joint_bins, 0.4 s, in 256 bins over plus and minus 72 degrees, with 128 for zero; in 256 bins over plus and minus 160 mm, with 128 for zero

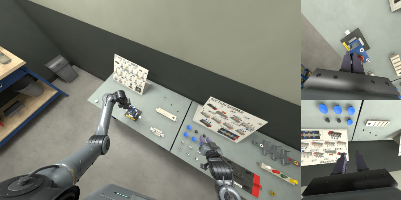R joints -38 12 11 136 -20 -51 26, 363 -300 314, 71 0 -71, 0 100 -1, 30. L joints 17 5 16 72 -71 -90 -95, 484 301 169, 0 0 -100, 50 -87 0, 9. Torso joints 700. Base. Head 15 64. Camera 220 16 992, 42 11 -90, 26 -97 0

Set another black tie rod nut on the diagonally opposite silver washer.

128 128 128 128 128 128 128 81 128 128 128 128 128 128 128 65 128 128 128 128 128 128
